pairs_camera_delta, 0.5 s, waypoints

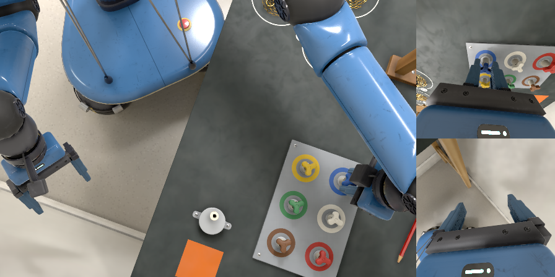R -284 98 796, 15 60 79, -78 56 -28, 94. L 266 81 759, -12 5 99, -47 87 -11, 26. Camera 1608, 1 -12 -99

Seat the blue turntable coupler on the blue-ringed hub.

R: position x=+0 y=+0 z=+0 | L: position x=+0 y=+2 z=+17 rotation rx=+0.1 ry=+0.1 rz=+0.0 grip=-9
